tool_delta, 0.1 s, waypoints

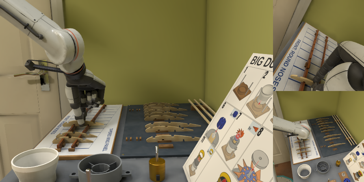R -193 250 800, -2 100 7, 15 -7 99, 0, tips 20 55 176, 23 75 178, 9 64 89, -15 61 79, -31 59 72. Base. Camera 288, -1 19 98, 100 3 0

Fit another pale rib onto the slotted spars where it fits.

R500499508t502507498i501493497m500499500r500500500l501499501 B500500500
